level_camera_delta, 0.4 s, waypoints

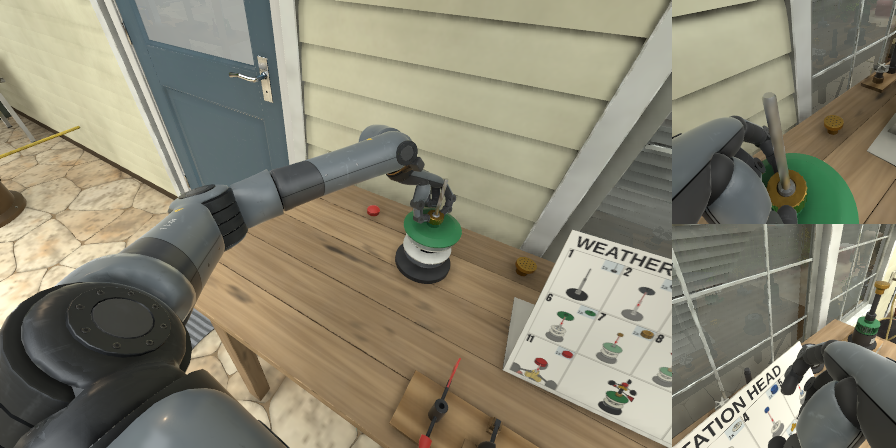R 581 321 172, 0 82 57, 99 9 -12, 25, tips 17 18 108, 26 74 109, 6 44 75, -13 40 67. L 224 490 526, 21 88 -42, -82 -7 -56, 15, tips 17 -24 108, 26 -67 109, 6 -44 65, -13 -41 58. Base. Head 36 44. Camera 1403, 0 69 72, 100 0 0

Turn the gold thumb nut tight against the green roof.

R500500500500500500501t500500500i500500500m500500500r500500500 L502500500500558499485t501492497i499510496m500500499r500499498
